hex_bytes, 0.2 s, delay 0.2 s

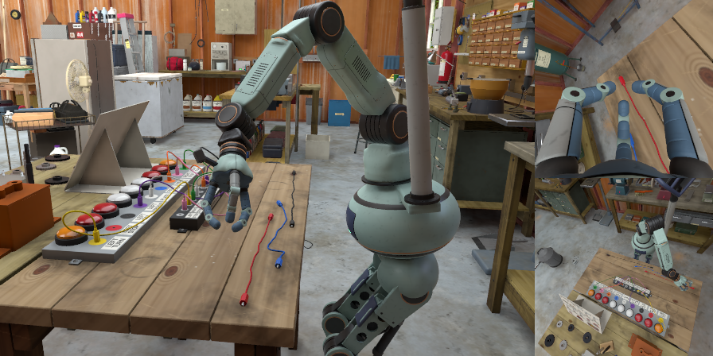R -76 333 858, -2 68 -74, -28 70 65, 28, tips 0 -22 146, 19 11 147, -19 11 147. Base. Camera 464, 0 27 96, 100 -1 0

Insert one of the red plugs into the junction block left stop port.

7508A691C80485395CCCB800800800800800800800800800800800800
